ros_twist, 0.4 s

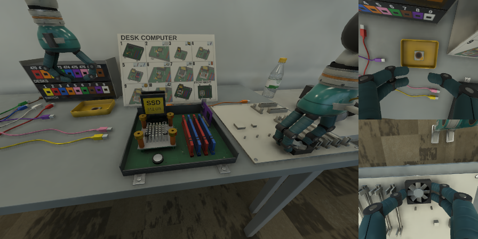R 375 -337 22, 1 0 -100, 1 100 0, 43, tips 0 -30 145, 12 31 146, -12 31 146. L 647 263 125, 9 1 -100, 6 -100 -1, 33, tips 0 26 130, 12 -24 131, -12 -25 131. Base. Head -8 33. Camera 196 -13 235, 83 -12 -54, -14 -99 0

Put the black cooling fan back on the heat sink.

right_twist: {linear: {x: 0.000, y: 0.000, z: 0.082}, angular: {x: 0.00, y: 0.00, z: 0.00}}
right_gripper: {position: 0.029}
right_thumb: {thumb_x: 0.000, thumb_y: 0.000, thumb_z: 0.000}
right_index: {index_x: 0.000, index_y: 0.000, index_z: 0.000}
right_middle: {middle_x: 0.000, middle_y: 0.000, middle_z: 0.000}
left_twist: {linear: {x: 0.000, y: 0.000, z: 0.000}, angular: {x: 0.00, y: 0.00, z: 0.00}}
left_gripper: {position: 0.033}
left_thumb: {thumb_x: 0.000, thumb_y: 0.000, thumb_z: 0.000}
left_index: {index_x: 0.000, index_y: 0.000, index_z: 0.000}
left_middle: {middle_x: 0.000, middle_y: 0.000, middle_z: 0.000}
cmd_vel: {linear: {x: 0.000, y: 0.000}, angular: {z: 0.000}}
head: {pan: 0.00, tilt: 0.00}
